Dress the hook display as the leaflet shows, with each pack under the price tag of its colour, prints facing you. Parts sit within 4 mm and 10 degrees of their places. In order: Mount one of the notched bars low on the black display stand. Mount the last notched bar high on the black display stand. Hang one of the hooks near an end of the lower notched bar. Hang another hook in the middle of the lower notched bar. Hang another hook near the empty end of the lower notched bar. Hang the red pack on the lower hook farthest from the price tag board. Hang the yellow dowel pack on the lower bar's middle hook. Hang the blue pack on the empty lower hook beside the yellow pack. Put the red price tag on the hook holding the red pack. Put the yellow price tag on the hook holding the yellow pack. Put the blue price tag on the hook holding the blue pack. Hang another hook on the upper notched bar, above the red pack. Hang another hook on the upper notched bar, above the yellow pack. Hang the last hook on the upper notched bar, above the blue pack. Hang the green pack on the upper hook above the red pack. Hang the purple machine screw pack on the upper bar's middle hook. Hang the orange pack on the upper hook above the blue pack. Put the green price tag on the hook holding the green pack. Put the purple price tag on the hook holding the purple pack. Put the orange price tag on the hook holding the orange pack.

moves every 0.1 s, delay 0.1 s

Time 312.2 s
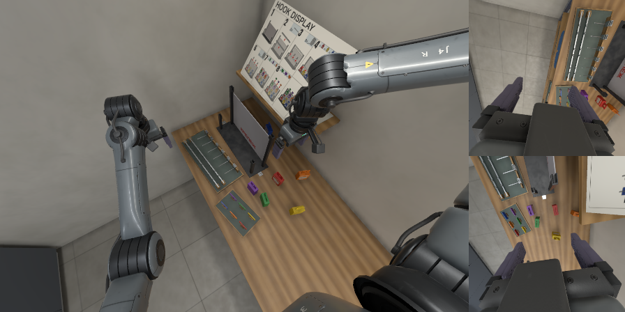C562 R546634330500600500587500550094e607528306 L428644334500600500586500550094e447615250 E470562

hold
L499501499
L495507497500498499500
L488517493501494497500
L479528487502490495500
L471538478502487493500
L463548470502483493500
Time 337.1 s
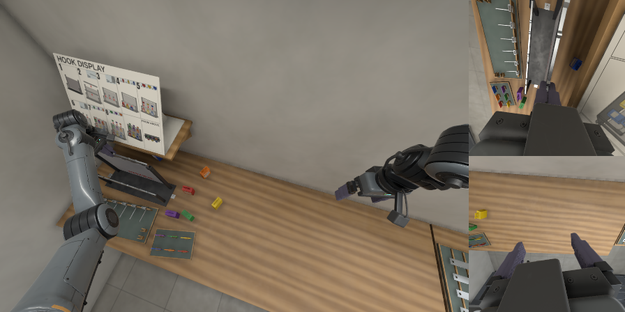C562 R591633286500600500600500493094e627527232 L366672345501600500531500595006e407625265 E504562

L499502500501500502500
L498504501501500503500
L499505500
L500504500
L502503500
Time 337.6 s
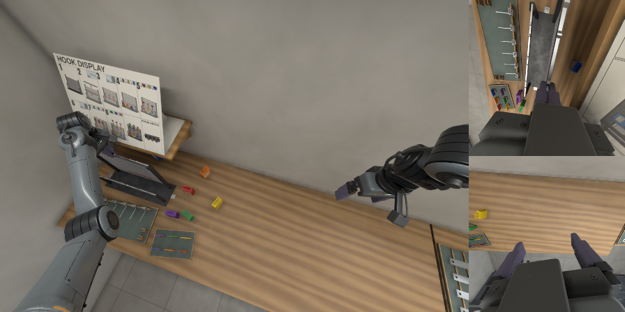C562 R591633286500600500600500493094e627527232 L365674345498600501531500595006e407626264 E504562

L502502500500501501500
L502500499
L502501499
L501502499500500499500
L501504500499501498500
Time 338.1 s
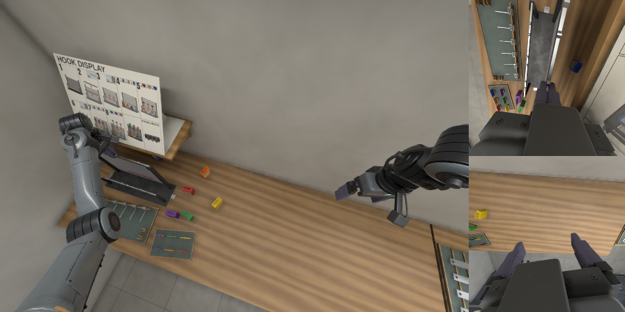C562 R591633286500600500600500493094e627527232 L366675345497600501531500595006e408627264 E504562

L501505500499501498500
L501505500
L500505500500501499500
L500505501
L500505501
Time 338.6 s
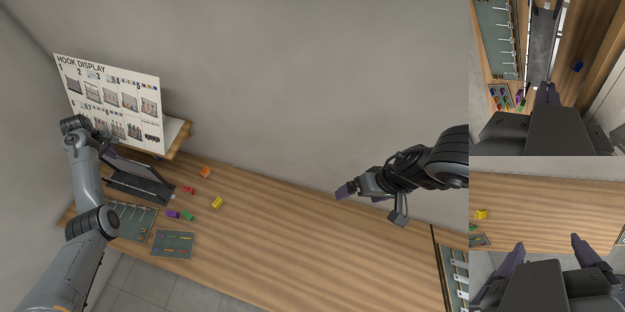C562 R591633286500600500600500493094e627527232 L366677345500600500531500595006e408626265 E504562

L500505501
L500504501
L500503501
hold
hold
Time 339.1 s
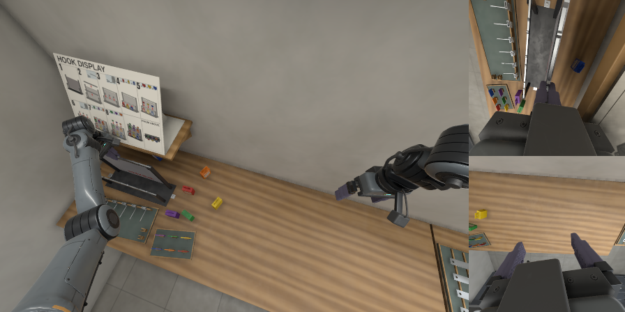C562 R591633286500600500600500493094e627527232 L366679345500600500531500595006e407626265 E504562

L500500501
hold
hold
L500500501500500500516
hold
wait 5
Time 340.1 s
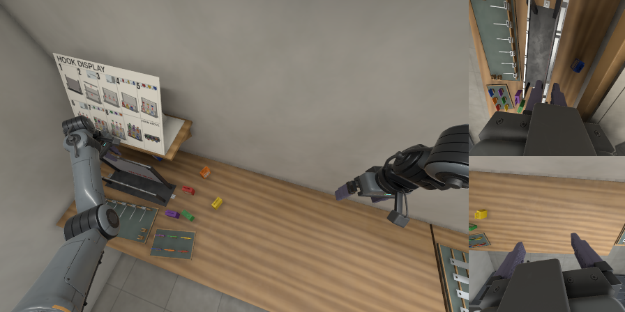C562 R591633286500600500600500493094e627527232 L366679346500600500531500595022e407625265 E504562

L499489499
L498479498500500500504
L490479493
L481487485
L471498475
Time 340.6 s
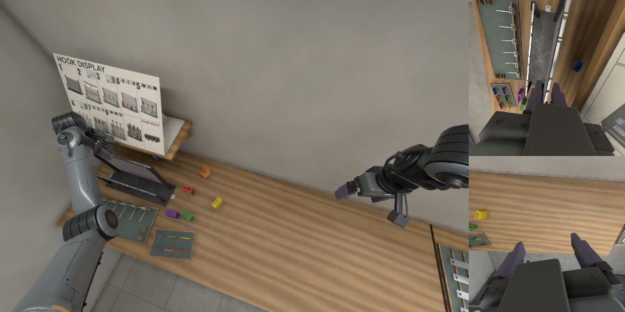C562 R591633286500600500600500493094e627527232 L361672342500600500531500595024e406626263 E504562

L464509468
L462517466500499500500
L461520467501498501500
L462522468500497501500
L463523468500497500500
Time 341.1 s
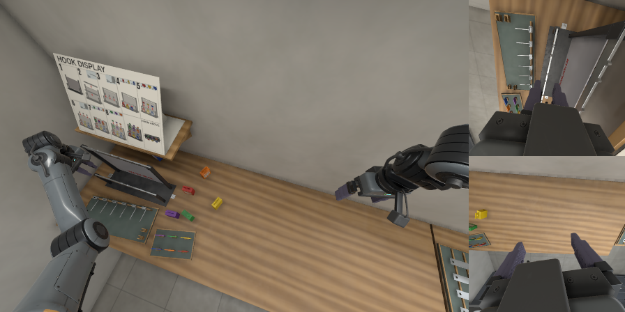C562 R591633286500600500600500493094e627527232 L339681323500600500528500596026e399630254 E504562

L465522471500496500500
L468521474500495500500
L477515482500496500500
L486509489500497500500
L494505495500498501500
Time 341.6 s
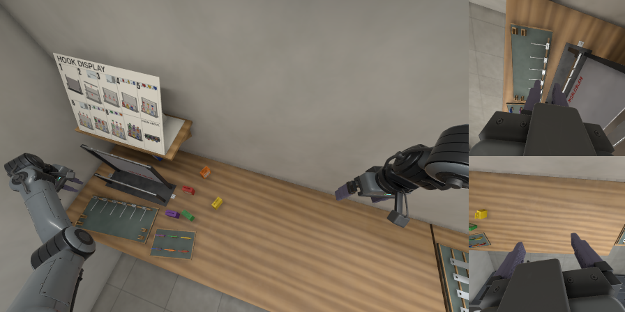C562 R591633286500600500600500493094e627527232 L326689313500600501522499598026e392628251 E504562

L497502498
L499500500500499500500
hold
L500500500
hold
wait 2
